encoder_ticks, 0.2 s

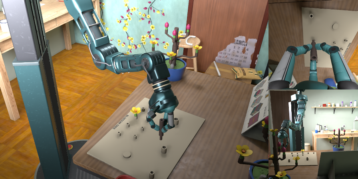R joints 51 33 81 -8 -74 -168, 407 -427 175, 1 -1 -100, -45 90 -1, 9, tips 0 -12 151, 12 7 151, -11 6 152. Torso joints 725. Base. Camera 248 -1156 824, 7 83 -55, 100 -8 0
2627,2419,2974,1953,1202,137,9,0,-12,151,12,7,151,-11,6,152,725,0,0,2048

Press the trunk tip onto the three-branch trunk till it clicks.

2569,2404,3056,1950,1127,132,44,0,23,124,-29,-17,108,31,-18,107,725,0,0,2048
